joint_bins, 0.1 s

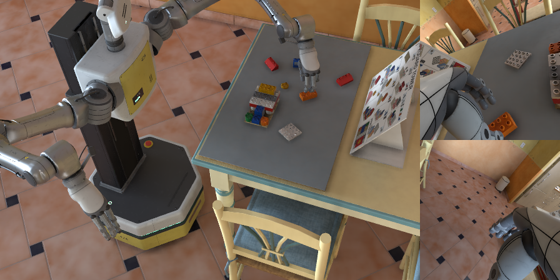R joints 82 134 -70 101 -76 70 -165, 371 -621 284, 0 0 -100, 90 -43 0, 104, tips 9 -10 133, 25 112 135, 7 113 135, -11 113 131. L joints 86 74 -83 97 110 -46 -14, 696 294 84, -1 0 -100, -64 77 1, 45, tips 14 -20 134, 26 -82 136, 6 -82 135, -11 -43 71. Torso joints 555. Base. Camera 1070 -1174 1608, -31 55 -78, 91 41 -7

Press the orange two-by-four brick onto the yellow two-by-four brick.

128 128 128 128 128 128 128 255 128 128 128 128 128 128 128 128 128 128 128 128 127 127 128 126 126 130 131 111 128 128 128 128 128 128 128 128 128 128 128 128 128 128 128 128
